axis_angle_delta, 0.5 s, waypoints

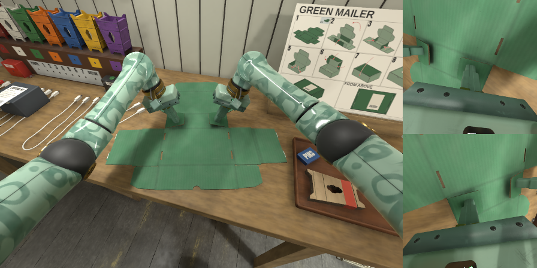R 623 -61 27, 0 38 -93, -1 93 38, 0. L 619 92 27, 0 -37 -93, -2 93 -37, 0. Base. Head 0 49. Camera 162 0 468, 66 0 -75, 0 -100 0

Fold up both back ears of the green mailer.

right position: 0.0 -1.9 3.0; rotation: -1.00 -0.02 0.00 9.1
left position: 0.1 1.9 3.0; rotation: 1.00 0.01 0.00 9.2; gripper: 0.0
base: 0.0 0.0 0.0
